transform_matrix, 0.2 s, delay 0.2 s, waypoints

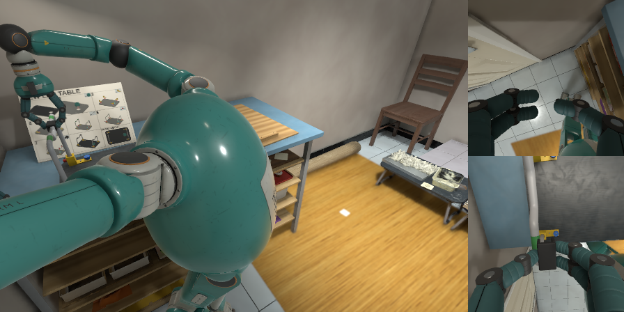R 467 -59 1145, -1 1 -100, -79 -61 0, 17, tips 0 -16 144, 12 18 146, -12 18 146. L 309 316 1097, 14 13 -98, 24 -97 -9, 18, tips 0 18 129, 12 -17 131, -12 -17 131. Base. Camera -192 557 1466, 12 -83 -54, -99 -14 -1
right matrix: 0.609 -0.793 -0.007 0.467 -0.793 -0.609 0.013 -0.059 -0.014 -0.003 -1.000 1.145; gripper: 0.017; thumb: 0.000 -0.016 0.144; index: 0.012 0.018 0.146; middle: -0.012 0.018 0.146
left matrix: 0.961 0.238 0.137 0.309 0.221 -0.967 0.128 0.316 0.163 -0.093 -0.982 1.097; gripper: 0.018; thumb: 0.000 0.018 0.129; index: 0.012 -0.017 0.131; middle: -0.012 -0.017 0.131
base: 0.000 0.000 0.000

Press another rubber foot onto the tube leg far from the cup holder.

right matrix: 0.610 -0.793 0.000 0.465 -0.793 -0.610 0.012 -0.060 -0.010 -0.008 -1.000 1.145; gripper: 0.002; thumb: 0.000 0.012 0.129; index: 0.012 -0.008 0.134; middle: -0.012 -0.007 0.134
left matrix: 0.961 0.242 0.134 0.307 0.225 -0.965 0.132 0.315 0.161 -0.097 -0.982 1.098; middle: -0.012 -0.016 0.131
base: 0.003 0.004 0.008
